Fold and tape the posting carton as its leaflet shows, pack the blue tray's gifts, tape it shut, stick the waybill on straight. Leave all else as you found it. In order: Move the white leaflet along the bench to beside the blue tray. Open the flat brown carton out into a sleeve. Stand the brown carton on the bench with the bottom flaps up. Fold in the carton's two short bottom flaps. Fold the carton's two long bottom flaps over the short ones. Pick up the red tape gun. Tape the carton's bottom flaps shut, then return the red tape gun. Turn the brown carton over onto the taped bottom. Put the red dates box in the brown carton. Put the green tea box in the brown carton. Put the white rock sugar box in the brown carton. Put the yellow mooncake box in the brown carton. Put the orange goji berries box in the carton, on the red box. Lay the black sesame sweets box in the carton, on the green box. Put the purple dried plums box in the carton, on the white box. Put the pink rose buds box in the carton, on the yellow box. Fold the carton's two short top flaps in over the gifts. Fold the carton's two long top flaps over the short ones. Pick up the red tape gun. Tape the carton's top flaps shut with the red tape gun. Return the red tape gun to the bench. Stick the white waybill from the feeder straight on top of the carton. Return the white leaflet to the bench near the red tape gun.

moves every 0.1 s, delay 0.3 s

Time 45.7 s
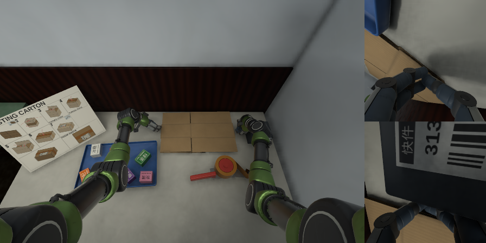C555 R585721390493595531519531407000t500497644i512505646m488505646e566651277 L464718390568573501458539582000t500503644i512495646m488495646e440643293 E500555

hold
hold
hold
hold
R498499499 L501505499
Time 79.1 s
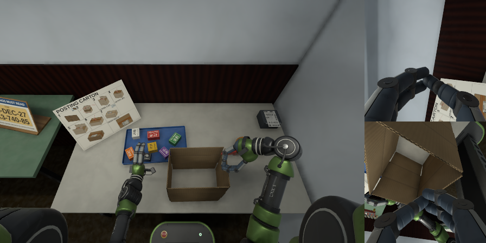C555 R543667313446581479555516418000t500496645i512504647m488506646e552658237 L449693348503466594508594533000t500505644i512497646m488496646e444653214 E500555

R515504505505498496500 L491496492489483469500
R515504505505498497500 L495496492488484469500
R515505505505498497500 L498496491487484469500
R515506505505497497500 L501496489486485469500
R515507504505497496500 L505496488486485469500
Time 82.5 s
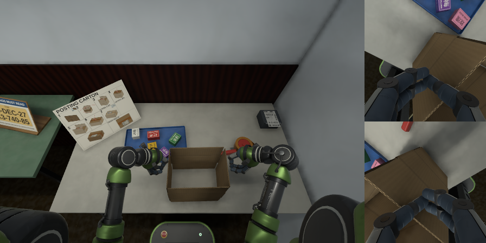C555 R555688320468595499574524438000t500496645i512504647m488506646e550657233 L477688317517599501586485549000t500505644i512497646m488496646e443656225 E500555

R466519496t500509495i500490495m500491496 L534520499t500498499i500504498m500503498
R469525495t500512494i500487495 L531526498i500506498m500504498
R473530494501501500500t500507496i500492496m500493497 L526531497500500500500t500498500i500503499m500505498
R478534494501501499500t500508496i500491496m500493497 L521534496500500501500t500498499i500504498
R484537494500501497500i500492496 L513537496500500503500t500497499m500505499
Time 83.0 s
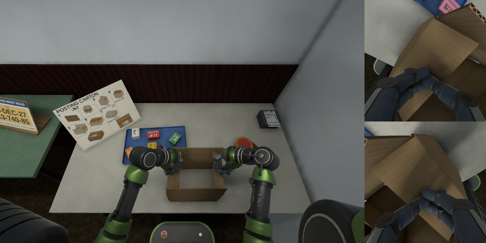C555 R539693319468595499575524438000t500498644i512504646m488506646e551656225 L494693318517599501586485549000t500504644i512497646m488494646e439657230 E500555

R491539494500500494500t500510494i500490495m500492496 L507539495500500506500t500496498i500505498m500505499
R499540495500500490500t500511494m500491496 L500540495500500510500t500495498i500505498m500505498
R506539496501500486500t500512493i500489495m500490496 L493539495500500513500t500494497m500505497
R512537498501500484500t500511494i500490495m500491496 L486537496500500516500t500493497i500505498m500505497
R514533499501500484500t500504497i500496498m500497498 L483533497500500516500t500492496i500506497m500506497
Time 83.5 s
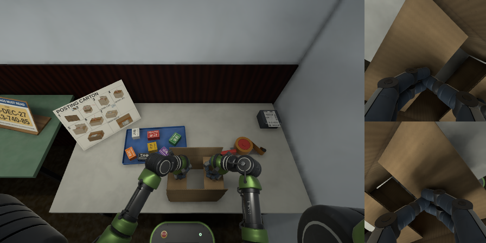C555 R531706318472596500575522437000t500498644i512502646m488505645e553655221 L501707317513599500586489549000t500504644i512498645m488496646e438657232 E500555

R511522500500500489500t500498500i500501500m500502500 L486522498500500511500t500492496
R507510500500500494500 Lt500494497i500505498m500505498
Ri500501500m500501501 Lt500501500i500499500m500499500
L498502499500500500500
R501501499 Lt500501500i500498500
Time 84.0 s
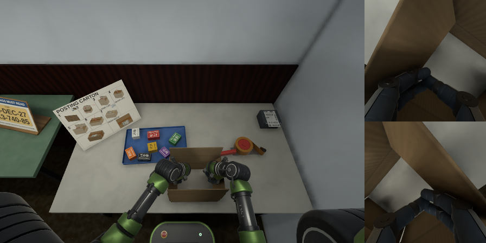C555 R536722317495600500578504438000t500496644i512502646m488505645e556655221 L496722316491600500587508549000t500504643i512499645m488497645e439657235 E500555

hold
Rm500499500
Rt500500499
Rt500500499i500502500
Rt500500499
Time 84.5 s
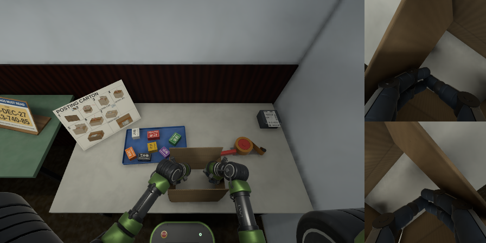C555 R536722317497600500578503438000t500495644i512502646m488505646e556655221 L496723316489599500587510549000t500506644i512499646m488496646e439657236 E500555

Rt500500501
Rt500500501
Lt500501500
R500499499501500503500 L500499499500500498500
R495491500500500507500t500500499 L506491500500500493500
R489481500500500512500 L513480501500500488500
R487472500500500516500 L515471502501500484500
R488467500500500517500 L513466502501500483500
R492464500500500515500 L508463501501500485500
R495461501500500512500 L504460502500500487500
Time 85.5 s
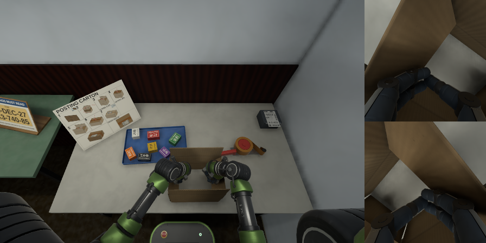C555 R534718317488599500578509438000t500495643i512503646m488505646e556655220 L499719316497600500587503549000t500507644i512499645m488496645e439657235 E500555

R498455501500500509500 L502455501500500491500
R499449501 L501450501500500495500
R500444500 L500445500
R500442499500500501500 L500442500t500499500
R500441499 L499440499
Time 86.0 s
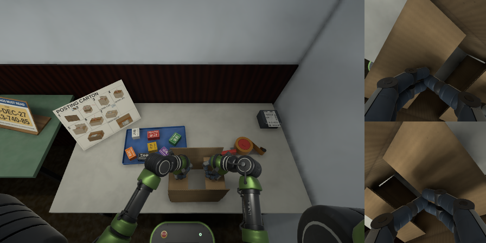C555 R530701317469595500574524437000t500495643i512504646m488505646e553655220 L502701317516599501586485549000t500507644i512498646m488496645e438657231 E500555

R499444499 L500443499
R499461499t500501500 L500461499
L500481499
R500495499 Li500501500
hold
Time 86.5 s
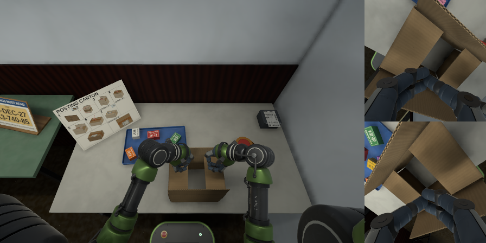C555 R530674317468595500574525437000t500495643i512504646m488505646e553656226 L502674317517598501586484549000t500506644i512497646m488496646e441658238 E500555

Ri500499500
R499499500 L500499498501501499500
R498494509500497499500 L504494496504504495500t500499501
R495488520501495498500 L509490489508509490500
R489482534503491499500 L516489473512514484500t500499500
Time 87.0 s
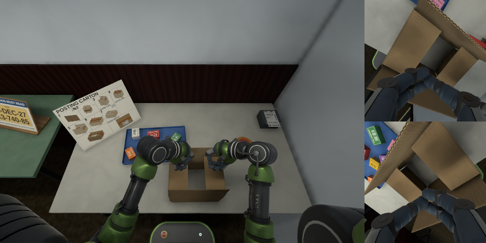C555 R530673317468595500574525437000t500496643i512504646m488505646e553656226 L502673317517599501586485549000t500506644i512497646m488496646e442658238 E500555

R483480544504488501500 L521492455513516481500m500501500
R480484548506485504500 L522498440512515480500
R481491547507484506500 L520505433509513482500
R486503548508483507500 L516515431507511484500
R491514549510482507500 L512524434507510486500
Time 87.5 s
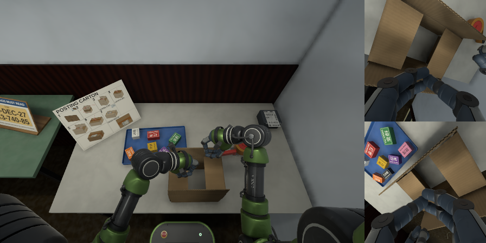C555 R526667330468595499581527448000t500495643i512504646m488505646e555658242 L509669306537592510587462530000t500505644i512497646m488495646e436656227 E500555

R495527545511482507500 L509534449508508488500
R497536536511484506500 L507540467509505490500
R495541521508488507500 L506546488510501493500
R493541508506493509500 L505548502511499495500
R491536497503498510500 L504545510511498498500
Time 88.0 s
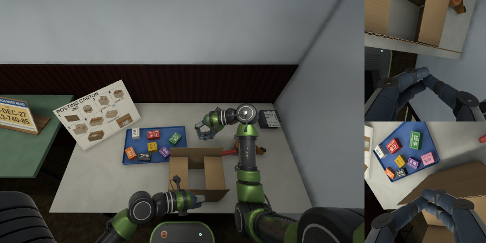C555 R521674353458591502588541479000t500495643i512504646m488505646e556655266 L516680279559579515579439509000t500506644i512497646m488496646e409643208 E500555

R491529491502501509500 L502537512509497499500
R494517491500502506500 L501522509
R497508494500501503500 L500510504503499500500
Rt500501501
hold
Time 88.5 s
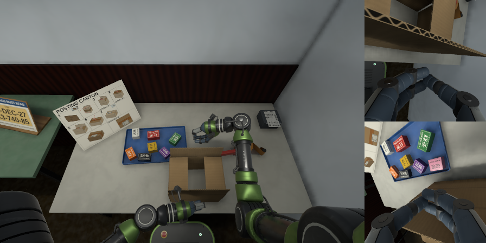C555 R516689354446584504583553485000t500495643i512504646m488505646e556656263 L518698282562574527576435502000t500506644i512497646m488496646e408644211 E500555

Rt500501500
R500499498 L500500500
R500496491 L500499506
R500493482t500501500 L500499513
R501493473 L500499514
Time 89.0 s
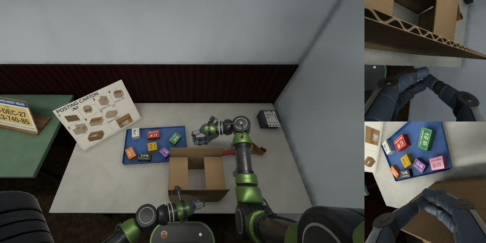C555 R516689353446584504583554485000t500496644i512504646m488505646e556656262 L518699283562574528576435502000t500506644i512497646m488496646e409644211 E500555

R501495469 L500500510
R501499467
R500503466
R500509466
R500515467
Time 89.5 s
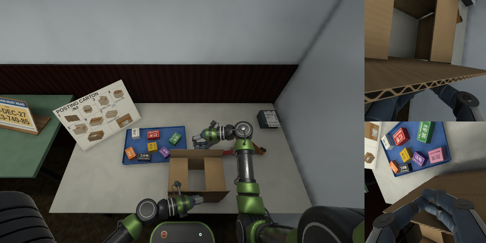C555 R516687343446584504583554485000t500496644i512504646m488505646e556658252 L517699288562574528576435502000t500506644i512497646m488496646e414646210 E500555

R500520468 L500499501
R500523471 L500497501
R500525475m500501500 L500489500i500501500
R500525478 L500481499
R500524481 L500473497
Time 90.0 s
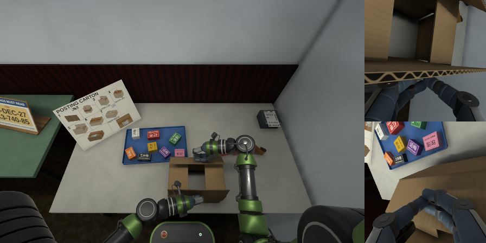C555 R517693330446584504583554485000t500496644i512504646m488504645e555658239 L517699287562574527576436502000t500506644i512497646m488496646e414646210 E500555

R499522484 L500470496
R499516489 L500477496
Rt500501499
L501496499
R500500501
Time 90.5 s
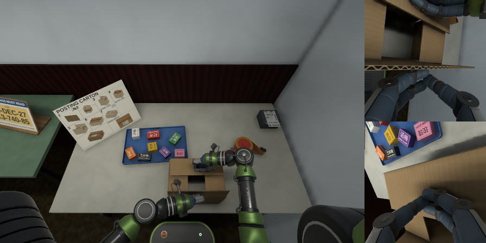C555 R517702323446584504583554485000t500496644i512503646m488503645e554657232 L517689286562574528576436502000t500506644i512497646m488496646e411644209 E500555

R501488510
R501474521
R501466532t500501500m500502501
R500468539 L500500500
R500486542
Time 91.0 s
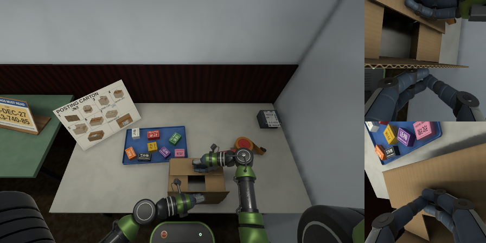C555 R517699325446584504583554485000t500495644i512504646m488504645e554657235 L518688286562574528576435502000t500506644i512497646m488496646e411644209 E500555

R499506542
R499523538
R499530532
R500532518
R501529505
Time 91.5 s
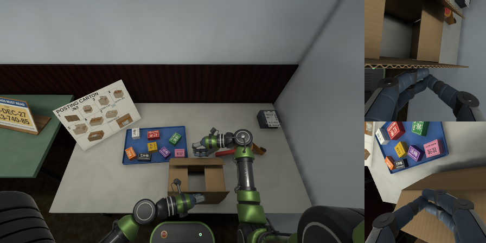C555 R516695343446584504583554485000t500496644i512504646m488505646e556658252 L517688286562574528576435502000t500506644i512497646m488496646e411644208 E500555

R501522494
R501513489 L500500500
R500506491 L500500511
R500502495 L499500523
L499503531
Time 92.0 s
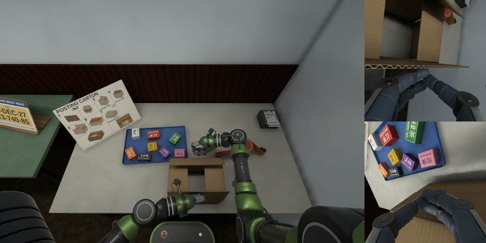C555 R516707346446584504583554485000t500496644i512504646m488505646e556657256 L517688286562574528576435502000t500506644i512497646m488496646e411644208 E500555

L499508533
L500513533
L499518531
Ri500499500 L499521529
L498524527
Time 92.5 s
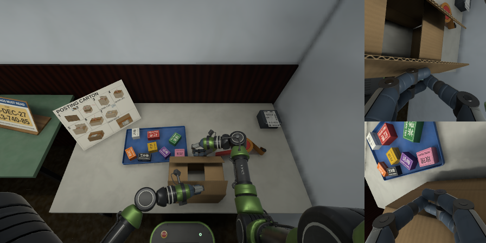C555 R516707346446584504583554485000t500496644i512504646m488505646e556657256 L517690298562574527576435502000t500506644i512499645m488496646e423649210 E500555

L498527525
R500499497 L498527521
R500493502 L498519514
R499487506
R499481511i500498499
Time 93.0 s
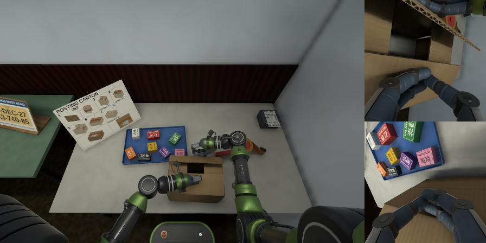C555 R516707346446584504583554485000t500496644i512504646m488505646e556657256 L516699309562573528576435501000t500507644i512499646m488497645e431653216 E500555

R499478511 L500501498
R500471508 L501494493m500497501
R500463504 L501486486
R500458500 L502478481
R499458498 L502473479
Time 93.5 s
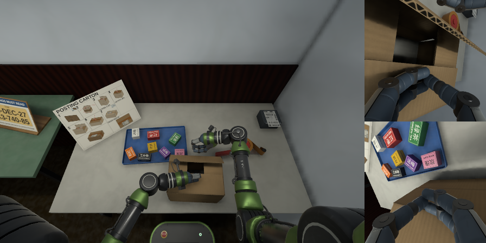C555 R516701350446584504583554485000t500496644i512504646m488505646e556657258 L516702312562574528576435502000t500507645i512498646m488499645e433654219 E500555

R499462498 L502468481
R499465499 L502464482
R500468499 L501461483
R500472499 L501461485
R500481499 L500472489
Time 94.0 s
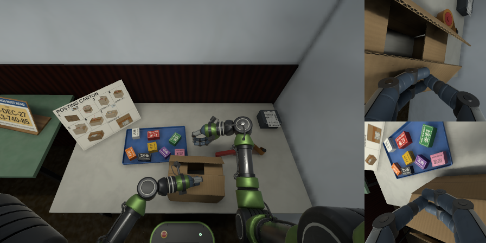C555 R516683350446584504583554485000t500496644i512504646m488505646e556657259 L517691304561574528577436502000t500506644i512498646m488496646e429651214 E500555

R500490499
L500496497
hold
hold
B501500500
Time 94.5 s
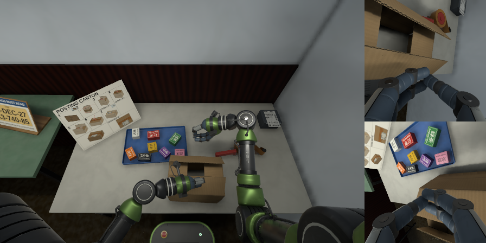C555 R516674350446584504583554485000t500496644i512504646m488505646e556656261 L517679300561574528576436502000t500506644i512498646m488496646e424649210 E500555

B504504500
B511513500
B519523500
B526531499
B532538499
B537544500
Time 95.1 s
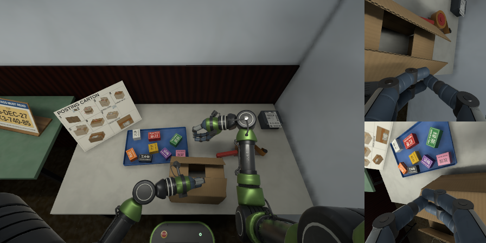C555 R515674351445584504582555485000t500496644i512504646m488505646e554656263 L516679301561574528577436501000t500506644i512498646m488496646e421649212 E500555

B540548500
B541549499
B541549499
B540547500
B537544500
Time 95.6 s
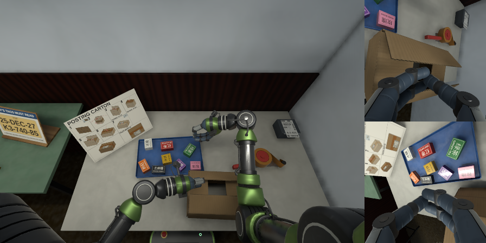C555 R516674350446584504583554485000t500496644i512504646m488505646e556656261 L517679300562574528576435502000t500506644i512498646m488496646e424649210 E500555

B533539500
B527533499
B520524500
B513515500
hold
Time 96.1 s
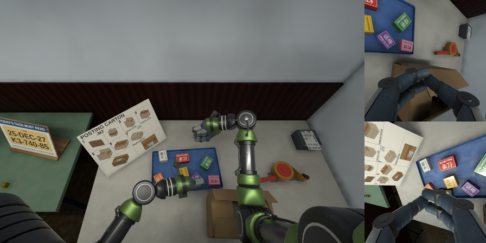C555 R517674349446584504583554485000t500496644i512504646m488505646e558656260 L518679299562573528576435502000t500506644i512498646m488496646e425649209 E500555

hold
Rt500501500
hold
hold
hold
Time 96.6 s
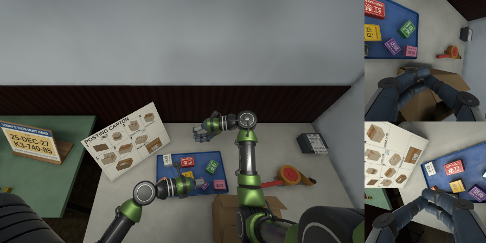C555 R517674349446584504583554485000t500496644i512504646m488505646e556656260 L517679299562574528576435501000t500506644i512498646m488496646e424649210 E500555

hold
hold
hold
hold
hold
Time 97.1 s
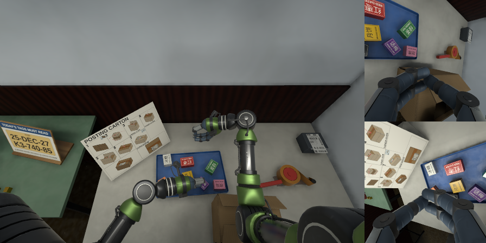C555 R516674350446584504583554485000t500496645i512504646m488505646e557656261 L517679300562574528576435502000t500506644i512498646m488496646e425649210 E500555

hold
R511506504500508503500i500499500
R523512509501516506500t500492501i500507501m500507501
R537519514501525509500t500482501i500518501m500518501
R545521517501531511500t500473501i500529500m500522501
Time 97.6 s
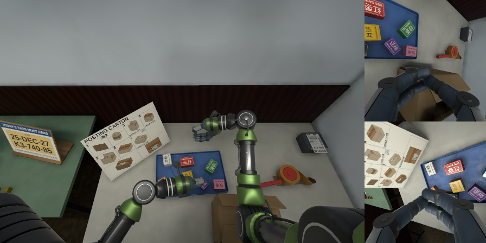C555 R517675350445583505582555483000t500496645i512504646m488505646e556656260 L517679300562574528576435502000t500506644i512498646m488496646e424649210 E500555

R549521519501535512500t500477500m500524500
R550518520502536512500t500483500i500517500
R550516521502537512500i500508500
R550514520501537513500t500496500
R550512520501537514500
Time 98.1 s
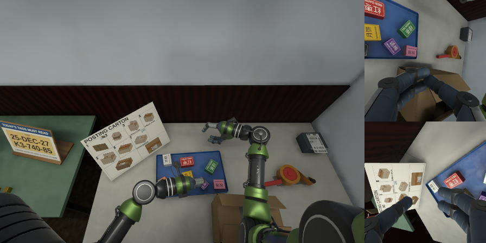C555 R534682358440575529560566454044t500469646i512530647m488529647e557658252 L517679300562574528576435502000t500506644i512498646m488496646e424649210 E500555

R551510519500537514500
R552510518499536514500
R552510516498536514500
R551511515498536515500
R551513513497536516500
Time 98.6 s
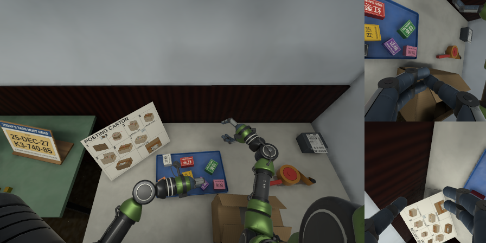C555 R559688369453562563507574433055t500463646i512535647m488536647e555658243 L517679300562574528576435502000t500506644i512498646m488496646e424649210 E500555

R550515510496535517500
R549516508495535517500
R548518505494535517500
R546519503494534517500
R544521499493534517500
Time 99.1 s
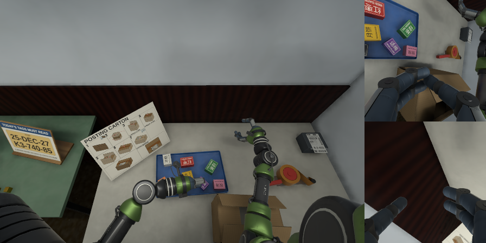C555 R580694375474557578458567438055t500463646i512535647m488536647e554658242 L517679300562574528576435502000t500506644i512498646m488496646e424649210 E500555

R541522496493534518500
R539523492492534518500
R537523489492534517500
R534525485491534517500
R532524481491534516500
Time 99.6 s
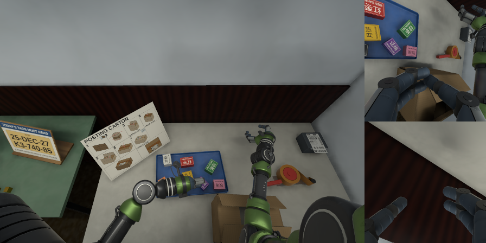C555 R601703375500561579417544466055t500463646i512535647m488536647e556658246 L517679300562574528576435502000t500506644i512498646m488496646e424649210 E500555

R529524477490534516500
R527523473489534516500
R525522470489535516500
R523520466489535515500
R521518463489534515500
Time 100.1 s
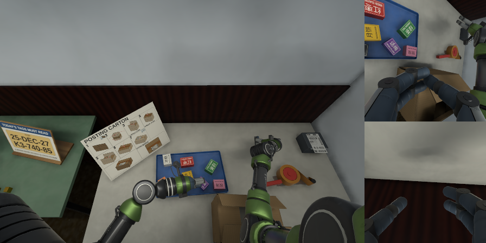C555 R617715367520574564402518510055t500463646i512535647m488536647e559657253 L517679300562574528576435502000t500506644i512498646m488496646e424649210 E500555

R518517460488534515500
R516514458488534515500
R514512456488534516500
R512509455488533516500
R511507454488533517500
